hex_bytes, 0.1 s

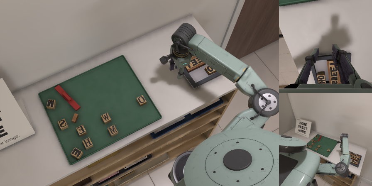R 154 1154 692, 0 100 0, -36 0 93, 41. Base. Camera 1226, -1 89 45, 100 1 0

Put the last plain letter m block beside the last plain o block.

9638217FC80580684DA86800800800
